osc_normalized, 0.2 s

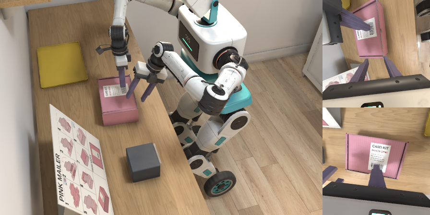R 457 -5 110, 2 10 -99, -15 -98 -11, 0. L 438 128 145, 44 -10 -89, -88 15 -45, 59. Base. Camera 747 1175 1199, -26 -65 -72, -93 37 1

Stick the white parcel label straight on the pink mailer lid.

[-0.019, 0.003, -0.091, 0.000, 0.000, 0.000, 1.00, 0.000, 0.031, 0.007, 0.017, 0.023, 0.009, 0.09, 0.000, 0.000, 0.000]
